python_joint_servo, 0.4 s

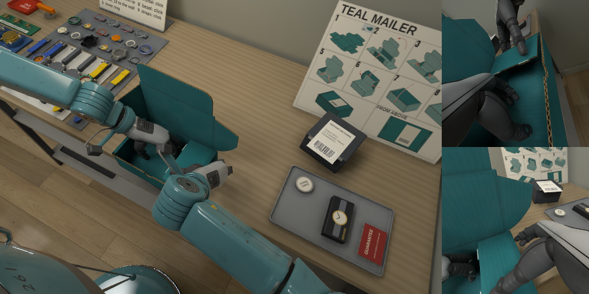R joints 56 40 -84 122 15 -80 143, 450 -92 67, 26 57 -78, 72 -65 -23, 96, tips 17 -12 123, 21 101 125, 4 100 125. L joints 80 30 -108 97 58 -31 26, 453 33 17, -3 -2 -100, -54 84 0, 51, tips 15 -14 124, 21 -81 125, 4 -79 125. Torso joints 359. Base. Camera 208 -257 652, 47 21 -86, 47 -88 4
right.servo_j([0.982, 0.698, -1.467, 2.134, 0.268, -1.399, 2.501])
right.gripper.move(0.096)
right.move_thumb(0.017, -0.012, 0.123)
right.move_index(0.021, 0.101, 0.125)
right.move_middle(0.004, 0.100, 0.125)
left.servo_j([1.391, 0.519, -1.882, 1.689, 1.008, -0.546, 0.454])
left.gripper.move(0.051)
left.move_thumb(0.015, -0.014, 0.124)
left.move_index(0.021, -0.081, 0.125)
left.move_middle(0.004, -0.079, 0.125)
torso.move(0.359)
base.move(0.000, 0.000, 0.000)

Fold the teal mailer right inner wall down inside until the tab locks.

right.servo_j([0.984, 0.698, -1.463, 2.117, 0.287, -1.380, 2.486])
right.gripper.move(0.090)
right.move_thumb(0.014, -0.005, 0.125)
left.servo_j([1.367, 0.522, -1.886, 1.675, 0.988, -0.525, 0.454])
left.gripper.move(0.054)
left.move_thumb(0.015, -0.012, 0.125)
left.move_index(0.021, -0.082, 0.126)
left.move_middle(0.004, -0.081, 0.125)
